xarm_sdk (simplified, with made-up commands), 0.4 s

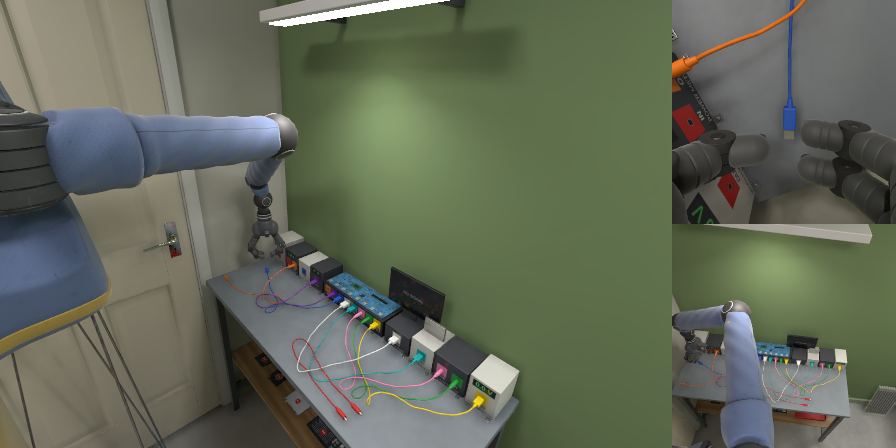R 805 179 79, -1 0 -100, -82 57 1, 21, tips 0 -23 159, 15 21 160, -15 21 160. Base. Camera 37 -882 814, 69 60 -41, 66 -75 1
arm.set_servo_cartesian([804.6, 179.0, 78.8, 179.7, -0.4, -125.1])
arm.set_gripper_position(119)
arm.move_thumb(0.0, -22.5, 158.8)
arm.move_index(15.2, 21.1, 159.8)
arm.move_middle(-15.2, 21.5, 160.3)
base.move(0.0, 0.0, 0.0)

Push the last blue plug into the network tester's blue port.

arm.set_servo_cartesian([805.3, 191.3, 79.6, 179.7, 0.0, -122.1])
arm.set_gripper_position(122)
arm.move_thumb(0.0, -22.7, 158.9)
arm.move_index(15.2, 21.2, 159.7)
arm.move_middle(-15.2, 21.6, 160.2)
base.move(0.0, 0.1, 0.0)
